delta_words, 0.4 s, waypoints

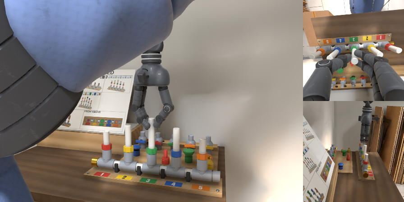R 1 162 705, 1 100 0, -91 1 42, 5, tips 0 -15 176, 15 10 177, -15 14 178. Camera 1168, 0 14 99, 100 1 0

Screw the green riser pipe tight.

R left 2 up 1 away 1 cw 44 close 5t500516492i500488494m500487495
